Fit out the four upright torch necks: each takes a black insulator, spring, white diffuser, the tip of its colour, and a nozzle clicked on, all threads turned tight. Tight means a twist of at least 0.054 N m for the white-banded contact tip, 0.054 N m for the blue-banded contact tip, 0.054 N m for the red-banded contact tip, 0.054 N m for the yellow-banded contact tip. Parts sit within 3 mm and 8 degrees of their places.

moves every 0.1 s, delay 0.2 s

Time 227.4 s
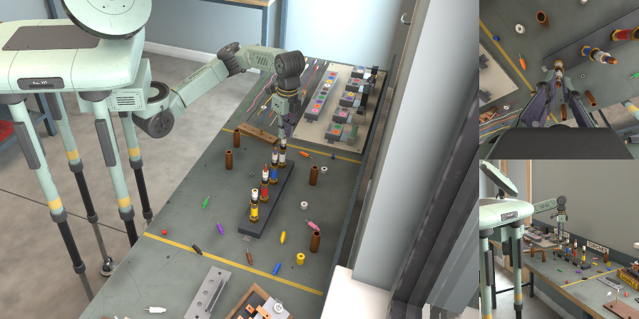C540 R536709534500600500425500434018e494680607

hold
R500500500500488500500
R500500499500466500500
R500499499500451500500
R501499500500447500500e489478500
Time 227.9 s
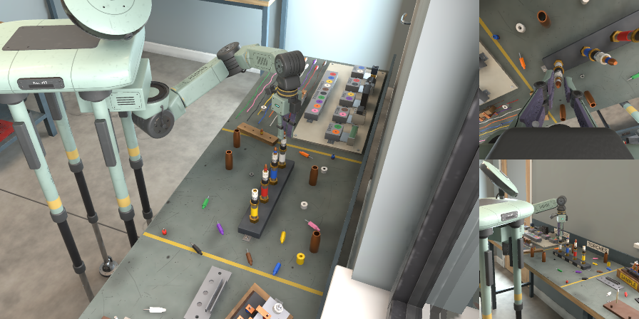C540 R536709534500600500442500419018e493678608

R501500500500446500500
R501500500500446500500
R501500500500446500500e494489499
R501500500500446500500e497495500
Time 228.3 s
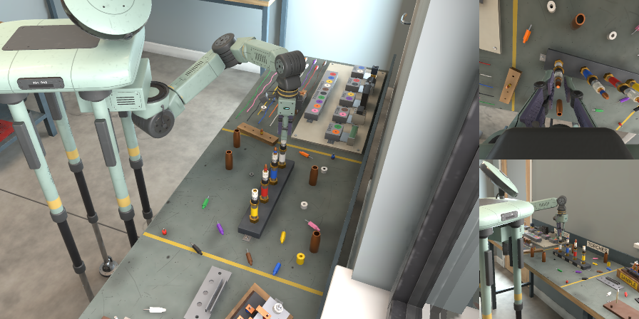C540 R537709534500600500508500400018e488669607

R501500501500445500500e501502501
R500500501500445500500e498499501
R500500500500445500500e499501501
R500500501500446500500e500501501
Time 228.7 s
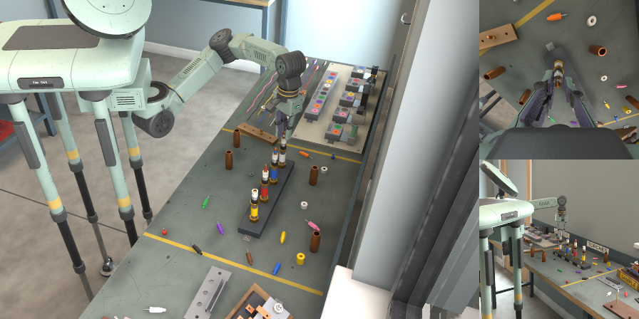C540 R537709534500600500584500445018e488668607

R500500501500445500500e500501501
R500500501500446500500e499499501
R500500500500445500500e499498500
R500500501500445500500e500502501
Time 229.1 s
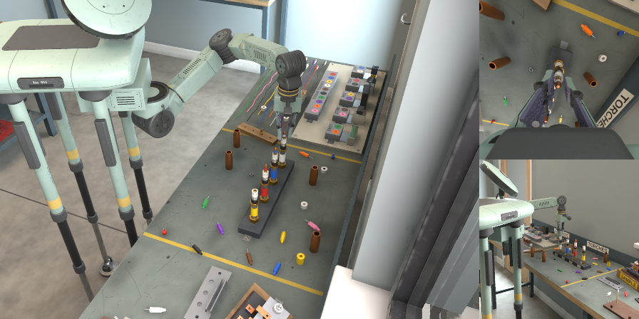C540 R537709535500600500598500522018e487668607

R500500501500445500500e498499501
R500500501500445500500e499500501
R499500500500457500482e500500500
R499500500500476500500
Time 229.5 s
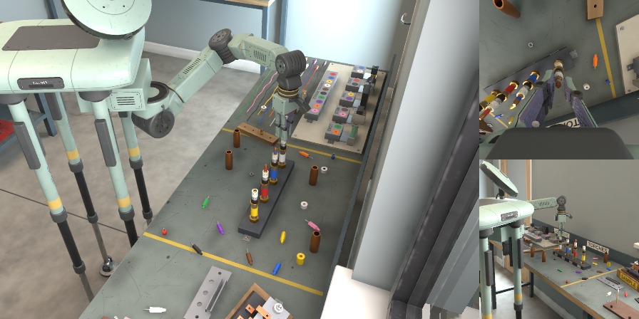C540 R537708535500600500550500586018e487668608

R500500500500490500500
hold
hold
hold
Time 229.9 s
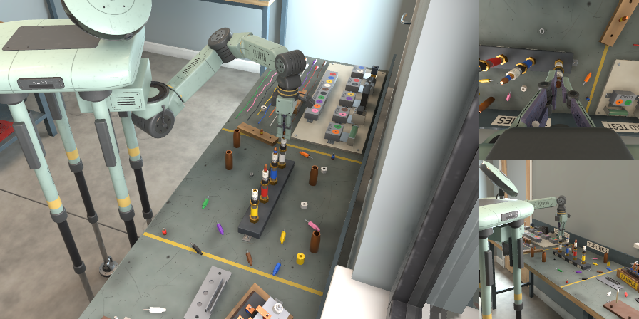C540 R537709535500600500529500596007e487667608

hold
R500500500500522500500
R501500500500545500500
R501500500500555500500
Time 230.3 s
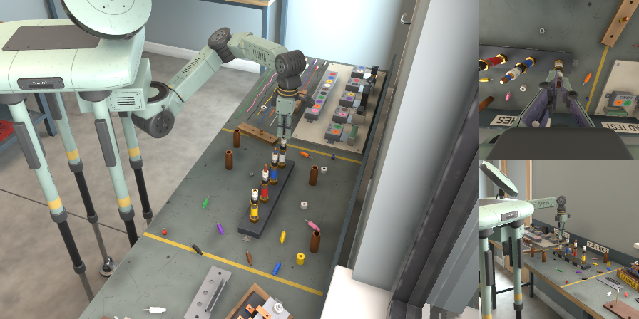C540 R537709535500600500540500592006e487669608

R501500499500554500500
R500500499500554500500e507511499
R500500499500553500500e503506500
R500500499500555500500e501501500
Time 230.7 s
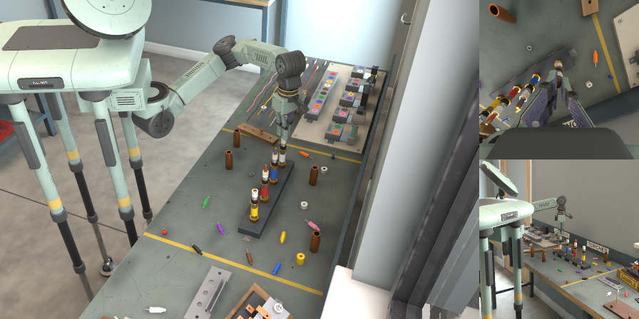C540 R537709535500600500594500534006e492676608

R500500499500555500500e501501500
R500500499500555500500e499498500
R500500499500555500500e500500499
R500500499500555500500e500499499
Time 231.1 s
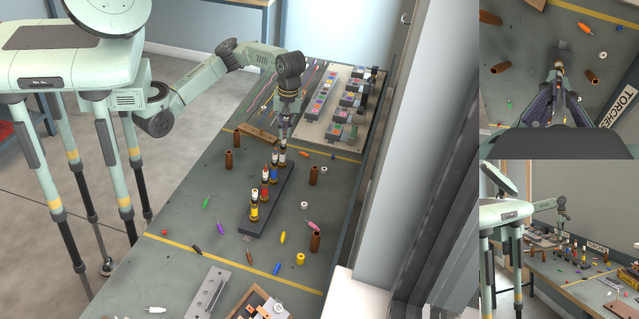C540 R537709534500600500590500456006e492676607

R500500499500551500500e500500500
R500500500500533500500
R500500500500512500500
hold
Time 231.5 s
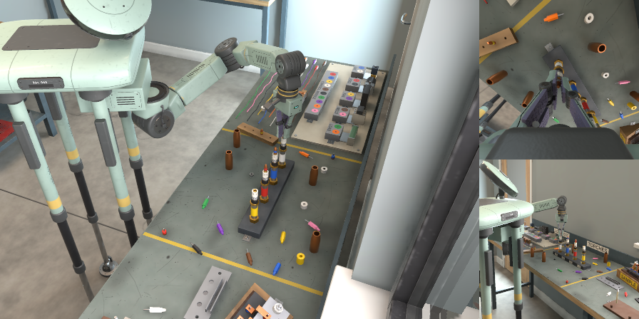C540 R537709534500600500544500410005e492677607

hold
R500500500500523500510e499497500
R500500500500545500500e500499500
R500500500500553500500e500500500
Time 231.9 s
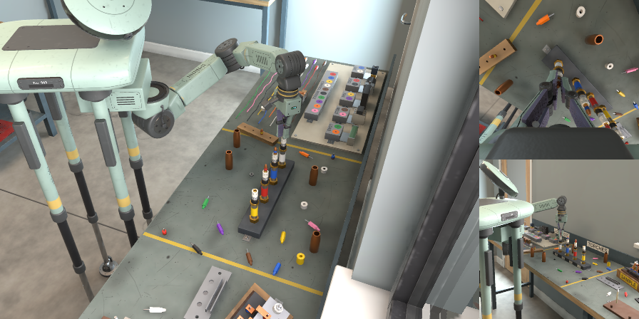C540 R537709534500600500537500407005e492676608

R500500501500551500500e500500500
R501500501500533500500
R501500501500513500500
hold
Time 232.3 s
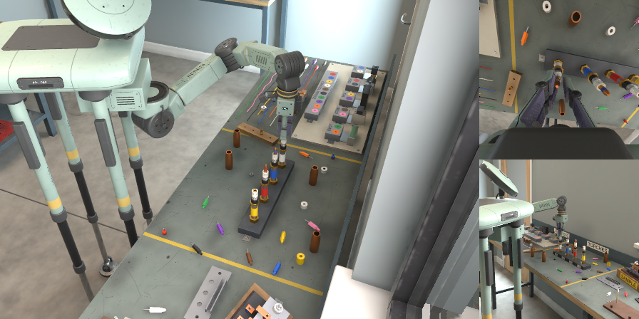C540 R536709534500600500467500406014e492677608

hold
R501488500500498500508
R501475500500494500500
R499465502500483500500
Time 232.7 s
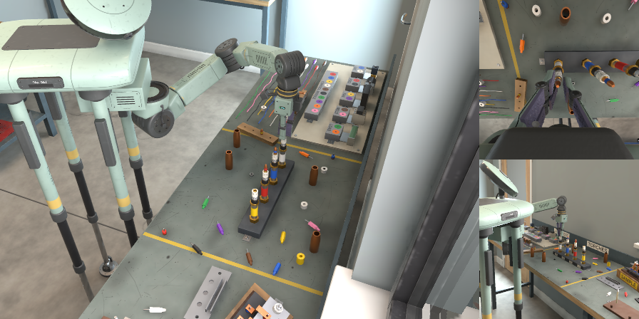C540 R537707534500600500463500407016e492676607

R498463508501471500500
R494481521501462500500e476477510
R490506533500458500500e468488526
R489522539500456500500
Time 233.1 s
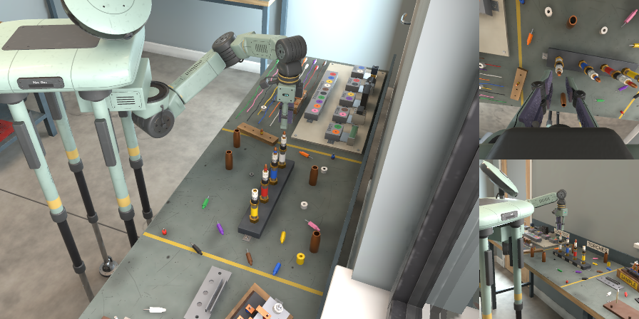C540 R536694536500600500492500400024e487666607

R489527538500455500500
R489529535500455500500e473511529
R490529535500456500500e476515527
R490530536500456500500
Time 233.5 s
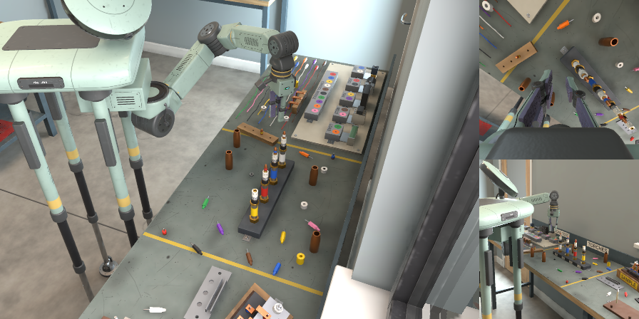C540 R530705554500600500561500421024e473667620

R490528535500457500500
R489529536500455500500e472515522
R490528535500456500500e474517520
R491529534500458501500
